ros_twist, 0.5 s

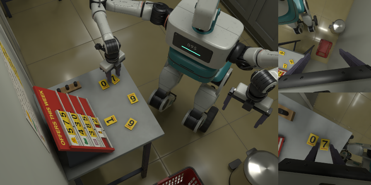R 379 -295 30, 0 0 -100, -98 17 0, 48. L 376 339 311, 0 0 -100, 0 100 0, 128. Camera 1073 293 1464, -42 -26 -87, -56 83 2

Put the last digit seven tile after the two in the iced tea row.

right_twist: {linear: {x: 0.000, y: 0.000, z: -0.032}, angular: {x: 0.00, y: 0.00, z: 0.00}}
right_gripper: {position: 0.008}
left_twist: {linear: {x: 0.000, y: 0.000, z: 0.000}, angular: {x: 0.00, y: 0.00, z: 0.00}}
left_gripper: {position: 0.128}
